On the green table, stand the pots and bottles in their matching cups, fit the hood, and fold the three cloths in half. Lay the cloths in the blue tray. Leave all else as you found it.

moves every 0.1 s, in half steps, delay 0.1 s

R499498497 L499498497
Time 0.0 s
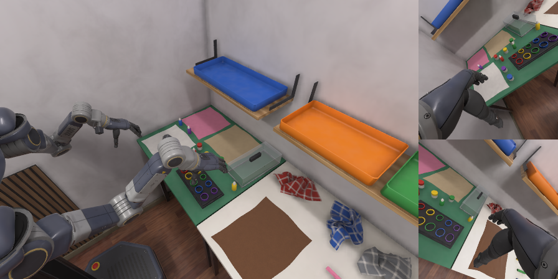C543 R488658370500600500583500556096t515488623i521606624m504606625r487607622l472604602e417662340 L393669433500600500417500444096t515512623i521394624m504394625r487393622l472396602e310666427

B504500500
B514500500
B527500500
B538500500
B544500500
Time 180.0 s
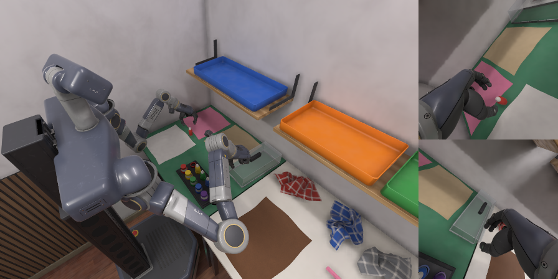C543 R520684403500600500583500556033t515523625i523571625m506571625r490540566l479539560e504660314 L457702501500600500403500476048t515484624i524421626m506422625r490460566l478461559e386700460

hold
hold
L498502499
L498506499
L498510499
L498514499
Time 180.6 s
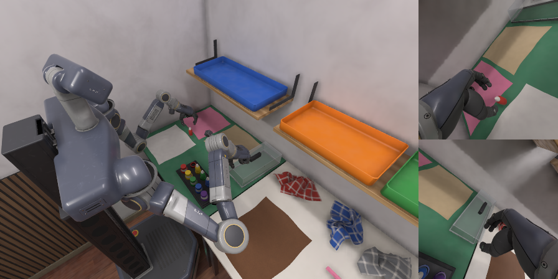C543 R520684403500600500583500556033t515523625i523571625m506571625r490540566l479539560e504660314 L457704501500600500403500476048t515484624i524421626m506422625r490460566l478461559e386700459

L498520499
L498522499
L498522499
L498522499
L499522502
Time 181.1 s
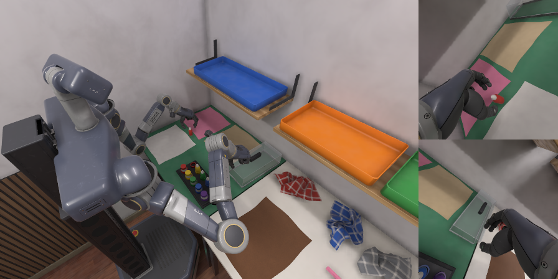C543 R520684403500600500583500556033t515523625i523571625m506571625r490540566l479539560e504660314 L457709501500600500403500476048t515484624i524421626m506422625r490460566l478461559e384701456

L499522502
L498522499
L498520499
L498514499
L498512499
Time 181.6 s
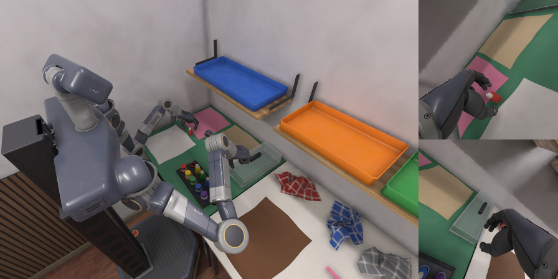C543 R520684403500600500583500556033t515523625i523571625m506571625r490540566l479539560e504660314 L457716501500600500403500476048t515484624i524421626m506422625r490460566l478461559e384703452

L498508499
L498504499
L498502499
hold
hold
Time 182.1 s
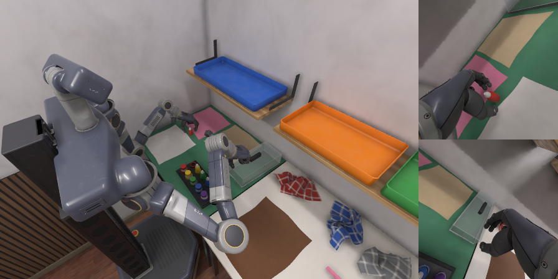C543 R520684403500600500583500556033t515523625i523571625m506571625r490540566l479539560e504660314 L457717501500600500403500476048t515484624i524421626m506422625r490460566l478461559e383703451

Lt500496500i500505500m500504500
Lt500495500i500506500m500505500
Lt500495500i500507499m500505500
Lt500496500i500507499m500505500
Lt500496500i500506500m500505500
Lt500496500m500505500
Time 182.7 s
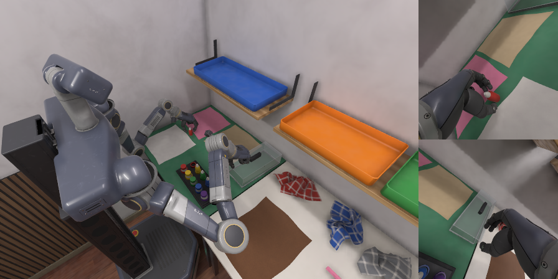C543 R520684403500600500583500556033t515523625i523571625m506571625r490540566l479539560e504660314 L457717501500600500403500476034t515478624i524431625m506429625r490460566l478461559e383703451

Lt500496500i500504500m500505500
Lt500496500i500506500m500505500
Lt500495500m500505500
Lt500495500i500505500m500505500
Lt500498500i500501500m500505500
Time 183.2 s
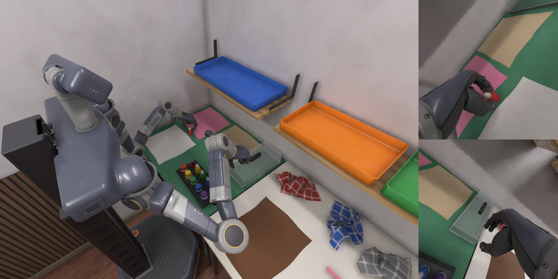C543 R520684403500600500583500556033t515523625i523571625m506571625r490540566l479539560e504660314 L457717501500600500403500476020t515473625i524437626m506437625r490460566l478461559e383703451

Lt500501500m500505500
Lt500496499i500504499m500501499
Lt500490497i499506498m500502498r500500498l501500499
Lt500488497r500500497l501499497
Lt501490498m500503499r500500497
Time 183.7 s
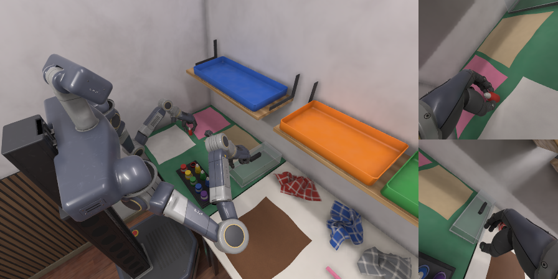C543 R520684403500600500583500556033t515523625i523571625m506571625r490540566l479539560e504660314 L457717501500600500403500476018t515472624i524439626m506439625r490460565l479461558e383703451

Lm500504499r500500497l501500498
Lr500500497l500500498
Li499506499r500500497l500500498
Lt502490497r500500497l500500498
L500494500i499506498m499504498r500500497l500499498
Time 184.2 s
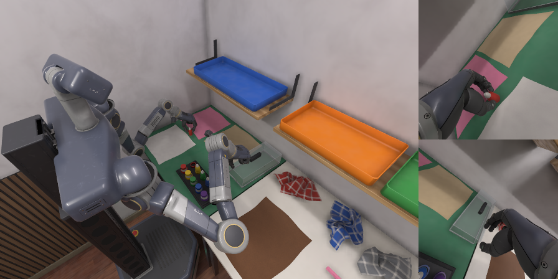C543 R520684403500600500583500556033t515523625i523571625m506571625r490540566l479539560e504660314 L457717501500600500403500476017t515471624i524439626m507439626r490460560l479460554e383703451

L500490500l500499498
L498482499t501490498i499507498m500505498r500499498l500499498
L498474499t501489498m500504498
L499466497l500499499
L499460497r499499499e502488528
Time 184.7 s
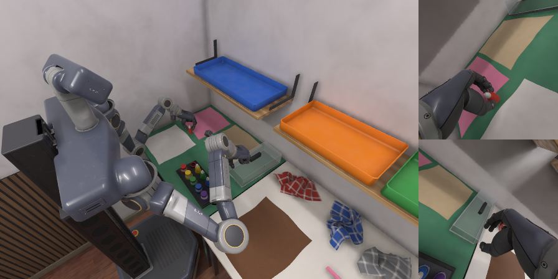C543 R520684403500600500583500556033t515523625i523571625m506571625r490540566l479539560e504660314 L457713501500600500403500476017t515471625i524439626m506439625r491459557l478459551e384703453

L498454495
L498452486t502488497r500499499
L503464468500504500500r500498499
L505482451499508502500i499508497m500505498
L505494440499508502500
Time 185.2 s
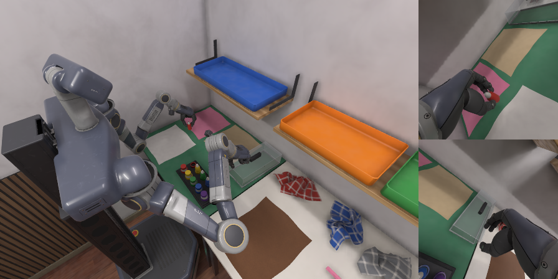C543 R520684403500600500583500556033t515523625i523571625m506571625r490540566l479539560e504660314 L458702496500600500402500478017t515471625i524439626m506439625r490457556l478458551e385700458

L505498440500508500500
L505500440498508499500
L505500440498508499500
L505500440499508502500
L505498440499508502500
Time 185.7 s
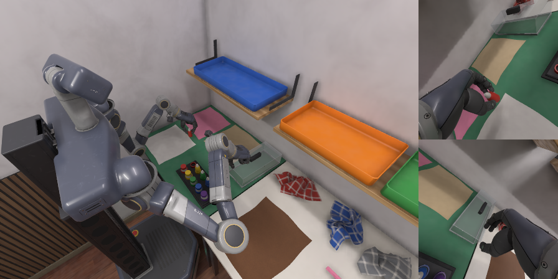C543 R520684403500600500583500556033t515523625i523571625m506571625r490540566l479539560e504660314 L460702480500600500401500486017t515471625i525439626m506440625r490457556l478458551e385703452

L505498440500508500500
L505500440500508500500
L505500440500508500500
L505500440499508502500
L505498442499508502500
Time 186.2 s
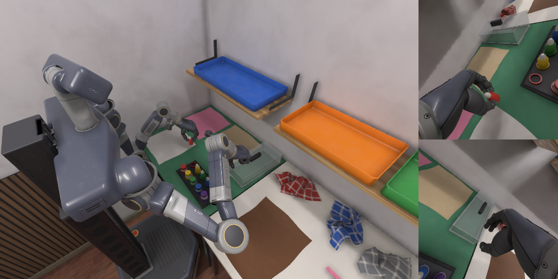C543 R520684403500600500583500556033t515523625i523571625m506571625r490540566l479539560e504660314 L462702463499600500400499493017t515471625i525439626m506440625r490457556l478458551e385705447

L505498442498508499500
L505500446498508499500
L505500449500508500500
L505498451500506500500
L503498454500506500500
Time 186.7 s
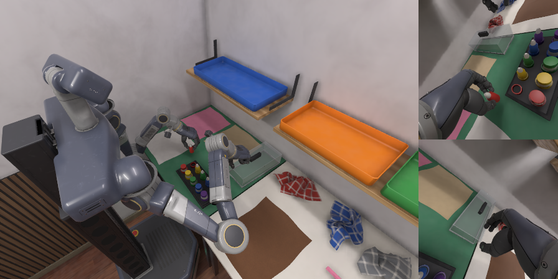C543 R520684403500600500583500556033t515523625i523571625m506571625r490540566l479539560e504660314 L464702448498600499400498501017t515471625i525439626m506440625r490457556l478458551e386705443

L503500459500506500500
L502500461500506500500
L503502463
L503506468500504500500
L501510476
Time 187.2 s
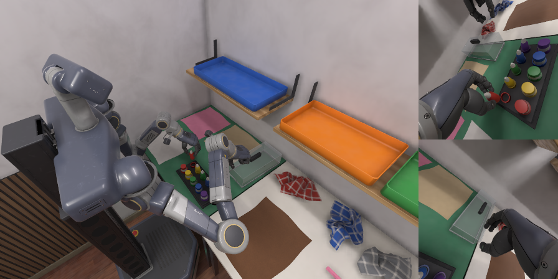C543 R520684403500600500583500556033t515523625i523571625m506571625r490540566l479539560e504660314 L465703437498600500400498505017t515471625i525439626m506440625r490457556l478458551e386706442

L499516484500502500500
L498520490i498508498m500504499
L497518496
L498514499
L500512500
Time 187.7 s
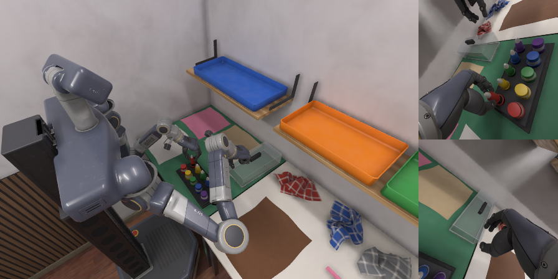C543 R520684403500600500583500556033t515523625i523571625m506571625r490540566l479539560e504660314 L465707434498600500400498507017t515471625i524439626m506439625r490457556l478458551e384706438

L499510502
L497506501
hold
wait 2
L497500501
L497502501t503487496i498508497
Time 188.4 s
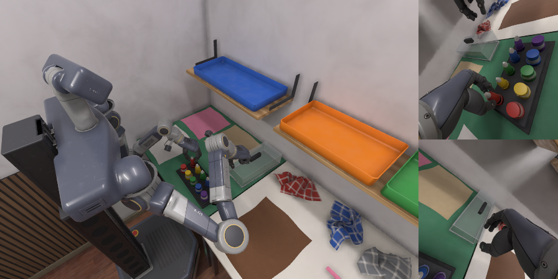C543 R520684403500600500583500556033t515523625i523571625m506571625r490540566l479539560e504660314 L465709434498600500400498507017t515471625i524439626m506439625r490457556l478458551e382707435

L497506501
L497510501
L497510501
L498510499
L498510499
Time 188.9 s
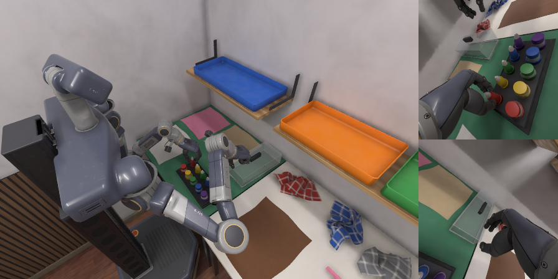C543 R520684403500600500583500556033t515523625i523571625m506571625r490540566l479539560e504660314 L465711434498600500400498507017t516471624i524439626m506439625r490457556l478458551e380707433

L497508501t501488497
L497506501
L498506499
hold
hold
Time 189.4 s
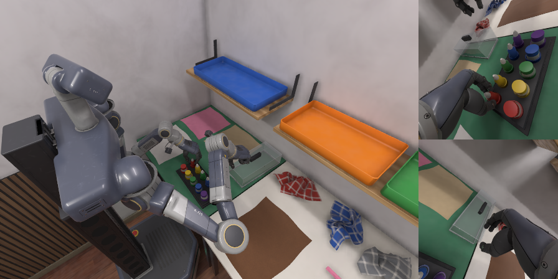C543 R520684403500600500583500556033t515523625i523571625m506571625r490540566l479539560e504660314 L465714434498600500400498507017t516471624i524439626m506440625r490457556l478458551e379707431

Lt501491498i499506498m500503499
Lt500497499i500502499m500501499
Lt500501500i500499500m500499500
Lt500502500i500498500m500498500
Lt500503500i500497500m500496500
Lt500504500i500496500m500495500
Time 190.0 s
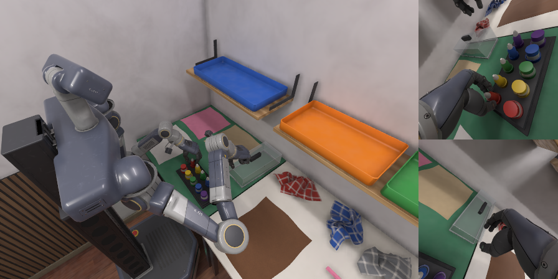C543 R520685403500600500583500556033t515523625i523571625m506571625r490540566l479539560e504660314 L465714434498600500400498507020t516473625i524437626m506438625r490457556l478458551e379707431

Lt500505500i500492500m500492500r500502504l501502502
Lt500502500l500501503
Lm500496500r500502507l500502506
Lt499500500r500500504l500501504
Lr500500504l500500502
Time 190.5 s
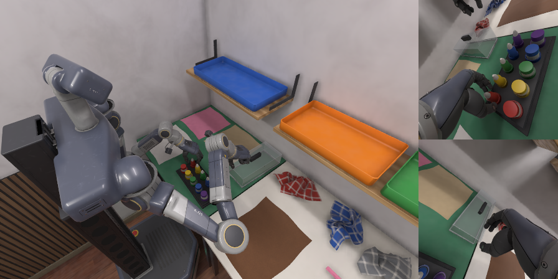C543 R520684403500600500583500556033t515523625i523571625m506571625r490540566l479539560e504660314 L465714434498600500400498507033t516477624i524429626m506430625r490459561l478460555e379707431

Ll501500502
Lr500500502
Lr500500502
Ll500500501
Rt500496499i500504500m500504500 Lr500501501
R499500502t500488499i500512500m500512500 L497496501
Rt500480500i500519500m500520500 L497490501
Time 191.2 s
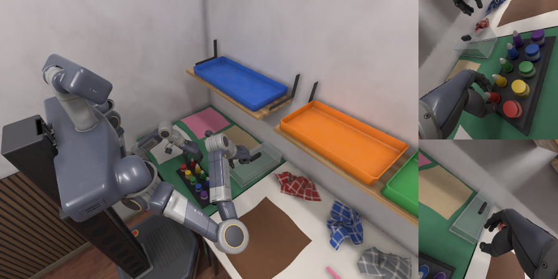C543 R520684403500600500583500556035t515522625i523572625m506572625r490540566l479539560e504660314 L465714434498600500400498507034t515478624i524429626m506429625r490459566l479461559e379707431

R502502505t500476500i500524500m500524500 L497484501
R503502508 L498480499
R504504509 L498474499
R506506510 L498468499
R507506513 L498460499e529492548
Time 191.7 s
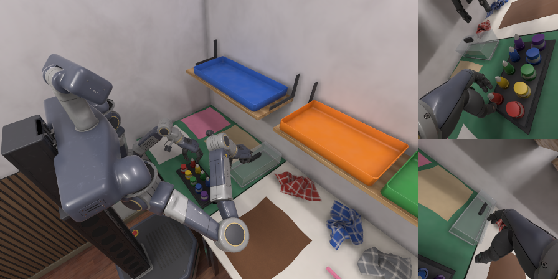C543 R521685404500600500583500556090t515494624i523600625m506599625r490540566l479539560e504660315 L465709434498600500400498507034t515478624i524429626m506429625r490460566l478461559e382707435

R511506514 L497456501
R512508515 L496456509
R513510518 L494460517
R514512521500502500500 L489476530498502499500
R516512522 L487490543
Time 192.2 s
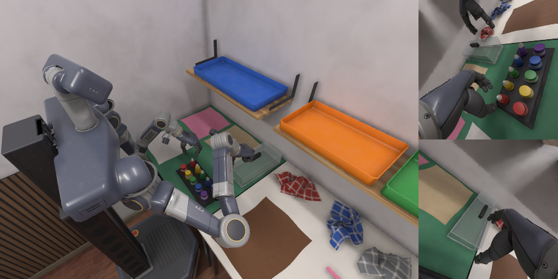C543 R525688409500600500583500556091t515494624i523600625m506600625r490540566l479539560e505661318 L464698436498600500400498507034t515478624i524429626m506429625r490460566l478461559e390704447

R516512522 L486498546500502500500
R516512522 L486500546
R518510522e506494519 L486500546500502500500
R521510522 L486500546
R521508522 L486500546501502498500
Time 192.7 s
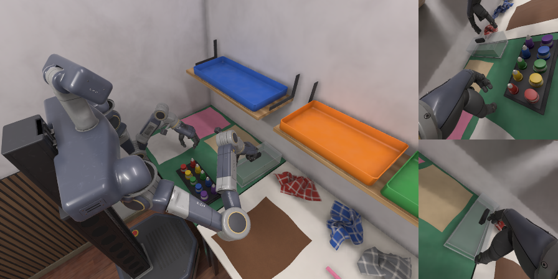C543 R530692415500600500583500555091t515494624i523600625m506600625r490540566l479539560e507661324 L461697448498600499400498509034t515478624i524429626m506429625r490460566l478461559e388704448

R519508521 L486498546
R519506521 L486498546500502500500
R521506520 L485500548500502500500
R522504518 L486500546
R519502516 L486498546501502498500
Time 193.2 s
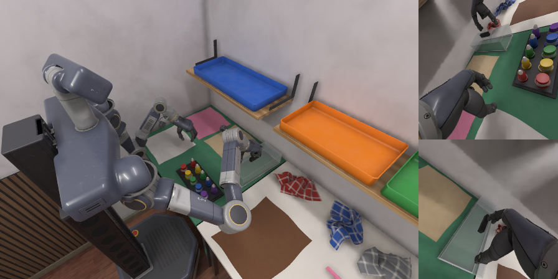C543 R536694421500600500583500555091t515494624i523600625m506600625r490540566l479539560e508660329 L458697462499600499401499511034t515478624i524429626m506429625r490460566l478461559e386703450

R517502515 L486498546
R518500513 L486500545500502500500
R516500513e505490512 L487500543500502500500
R513500509 L488498541
R512500508 L488498537
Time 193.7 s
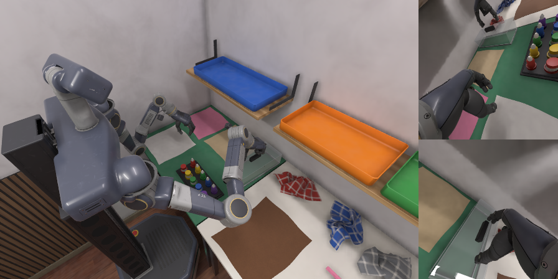C543 R542695425500600500583500555091t515494624i523600625m506600625r490540566l479539560e509659333 L454697474500600499401500513034t515478624i524429626m506429625r490460566l478461559e385702454

R512500508 L489498530500502500500
R510500507 L491500527
R508500506 L491500522
R506500505 L493498519
R504498504 L495498515
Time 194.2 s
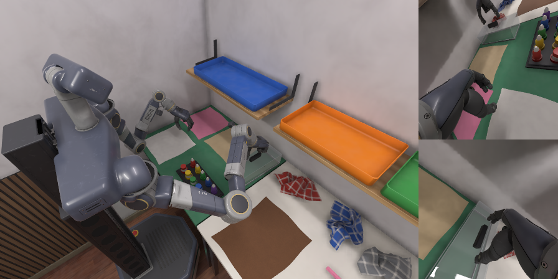C543 R545696428500600500583500555091t515494624i523600625m506600625r490540566l479539560e509658336 L452697483500600499401500514034t515478624i524429626m506429625r490460566l478461559e385700458

R504498502 L496500509501502498500
L497500505
hold
L498498499
L498498499
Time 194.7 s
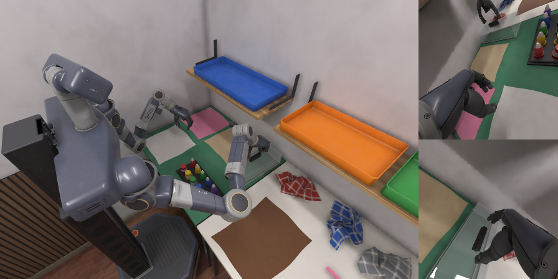C543 R546695428500600500583500555091t515494624i523600625m506600625r490540566l479539560e509658337 L451697486500600500401500515034t515478624i524429626m506429625r490460566l478461559e384700459

hold
R498500499
R498502499
R498506499
R498510499
R498514499
R498518499
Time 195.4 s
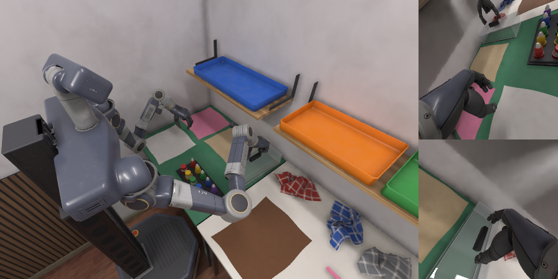C543 R546697429500600500583500555091t515494624i523600625m506600625r490540566l479539560e509659337 L451697486500600500401500514034t515478624i524429626m506429625r490460566l478461559e384700459

R500518500
R500516500
R498512499
R499508497
R499504497
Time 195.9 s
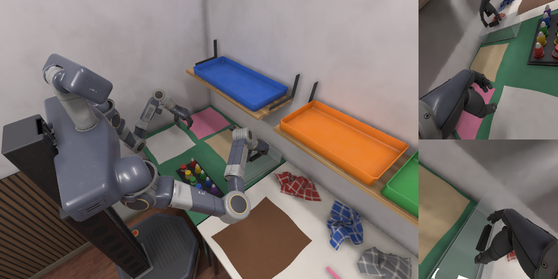C543 R546702429500600500583500555091t515494624i523600625m506600625r490540566l479539560e508661337 L451697486500600500401500514034t515478624i524429626m506429625r490460566l478461559e384700459

R499502497
R498500499
hold
hold
Rt500506500i500494500m500495500
hold
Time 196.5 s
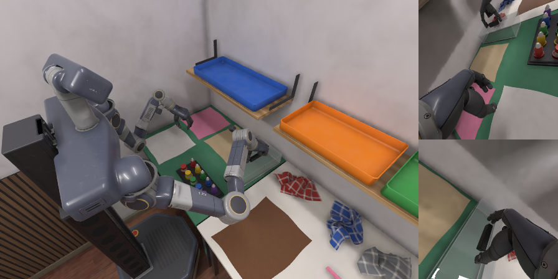C543 R546703429500600500583500555091t515494624i523600625m506600625r490540566l479539560e508662337 L451697486500600500401500514034t515478624i524429626m506429625r490460566l478461559e384700459

Rt500505500i500495500m500495500
Rt500505500i500495500m500495500
Rt500506500i500494500m500495500
Ri500495500m500495500
Rt500505500i500495500m500495500
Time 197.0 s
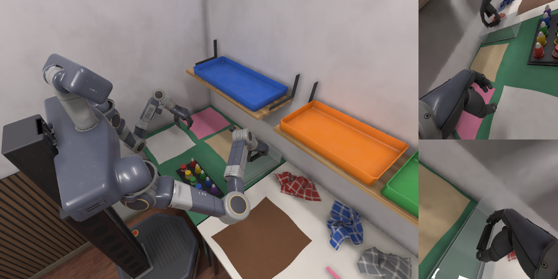C543 R546703429500600500583500555072t515503624i523590625m506592625r490540566l479539560e508662337 L451697486500600500401500514034t515478624i524429626m506429625r490460566l478461559e384700459

Rt500501500i500495500m500495500
Ri500499500m500495500
Rt500506500i500498500m500498500
Rt501517500i500493500m500494499r500500498l500501498
Rt501527498i499488500m500489499r500500497l501500497
Rt502528497i499487499m500488498r500500497l501500497
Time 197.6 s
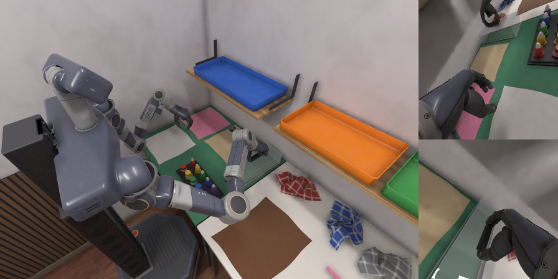C543 R546703429500600500583500555064t515506624i524585625m506587625r490540565l479539558e508662337 L451697486500600500401500514034t515478624i524429626m506429625r490460566l478461559e384700459

Rt502528497i499486499m500486498r500500497l501500497
Rr500500497
Rm500487498r500500497l500500498
Rt502528496r500500497l500500498
R499496497
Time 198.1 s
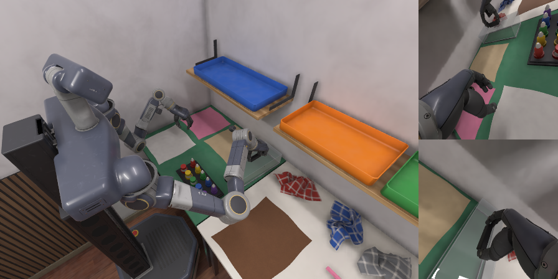C543 R546703429500600500583500555064t515507625i524585625m506586625r490540560l479539554e508662337 L451697486500600500401500514034t515478624i524429626m506429625r490460566l478461559e384700459

R499494497r500501498l500501498
R498490499
R498482499
R496476498r499501498l500501499e506484501
R495474497
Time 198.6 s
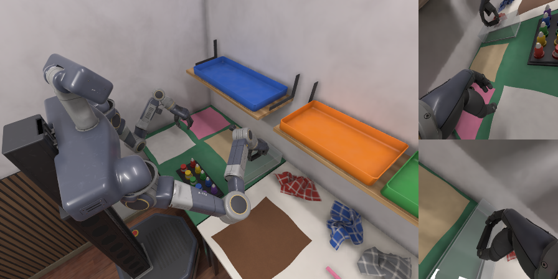C543 R546700429500600500583500555063t515507624i525585625m506586625r490541558l479540552e508661337 L451697486500600500401500514034t515478624i524429626m506429625r490460566l478461559e384700459

R491472496
R487466494i498494500m501482497r500502499l500501499
R483464489
R479464487
R477462484
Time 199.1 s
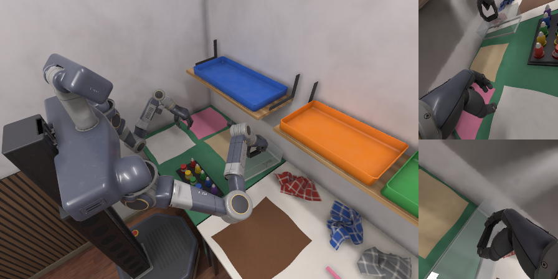C543 R543693427500600500583500555058t516510624i524578626m505589626r490543556l478542551e509658336 L451697486500600500401500514034t515478624i524429626m506429625r490460566l478461559e384700459

R475460483
R472460484e505482489
R472458484e506480492
R472460484e504484491
R470464485500496500500e503486490
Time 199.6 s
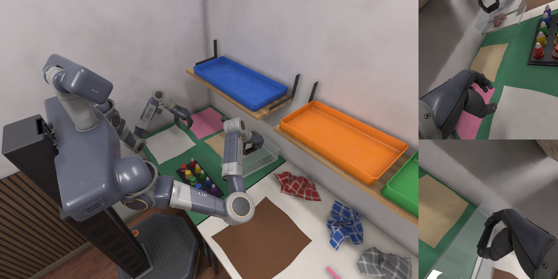C543 R537682423500600500583500555058t516510624i524578626m505589626r490543556l478542551e510654332 L451697486500600500401500514034t515478624i524429626m506429625r490460566l478461559e384700459

R467470486500490500500t499524497
R466478487500484500500
R466486487500480500500
R467492490500480500500
R468496493500478500500
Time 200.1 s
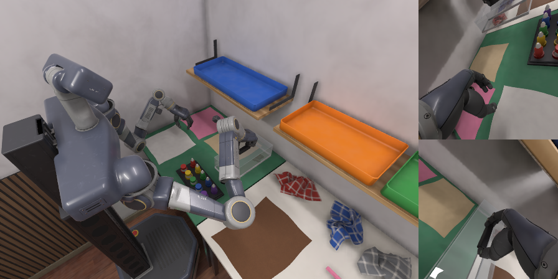C543 R528677419500600500576500566058t515510625i524578626m505589626r490543556l478542551e510653328 L451697486500600500401500514034t515478624i524429626m506429625r490460566l478461559e384700459

R468496493500478500500
R468496493500478500500
R470496494500478500500i497496499m502481496e497500487
R470496494499478502500e498500486
R469496491500478500500e496504487
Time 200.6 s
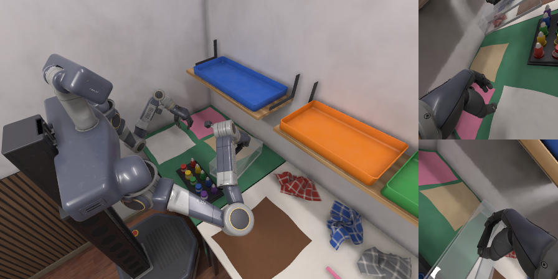C543 R520677418500600500560500580058t515510625i524578625m505589626r490543556l478542551e509654324 L451697486500600500401500514034t515478624i524429626m506429625r490460566l478461559e384700459

R468496493500478500500e496506491
R468496493500478500500e496506489
R468496493500478500500e496504489
R468496493500478500500e496504491
R471496492500478500500e496506491
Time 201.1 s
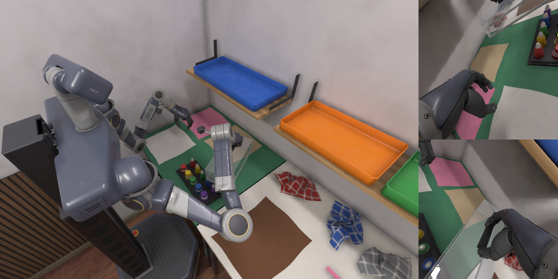C543 R511677416500600500542500591058t515510625i523578625m505589626r490543556l478542551e508656320 L451697486500600500401500514034t515478624i524429626m506429625r490460566l478461559e384700459

R471496492500478500500e496506494
R468496493500478500500e497504496
R467496495500478500500e498504495
R468496493502478501500e496504494
R470498494500478500500
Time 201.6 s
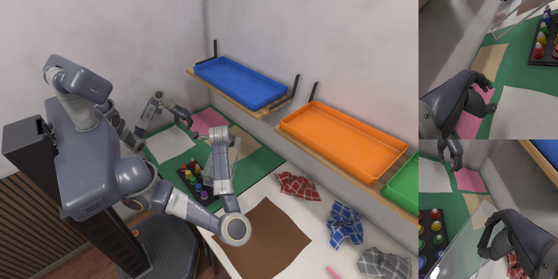C543 R503677414500600500521500598058t515510625i523578625m505589626r490543556l478542551e506657318 L451697486500600500401500514034t515478624i524429626m506429625r490460566l478461559e384700459

R470498494500478500500
R468496493499478502500
R470496494500478500500
R470498494500478500500
R470498494500478500500
